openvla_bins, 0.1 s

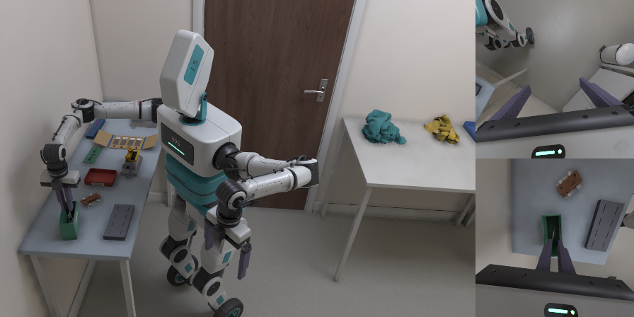R -657 186 1558, -7 80 60, 100 6 4, 14. L -38 296 1184, -8 79 60, 70 47 -53, 128. Base. Camera 1262, 7 -80 -60

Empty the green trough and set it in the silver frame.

127 126 130 128 129 129 29 126 128 128 128 129 129 255 128 128 129
